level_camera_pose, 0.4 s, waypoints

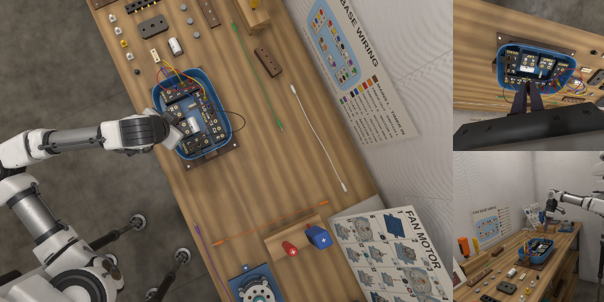R -139 889 148, 20 96 21, -77 2 64, 9. Base. Camera 1943, 0 100 9, 100 0 0
R465722287520596521423502564009 B500500500

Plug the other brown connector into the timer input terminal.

R458729306539583540428501569000
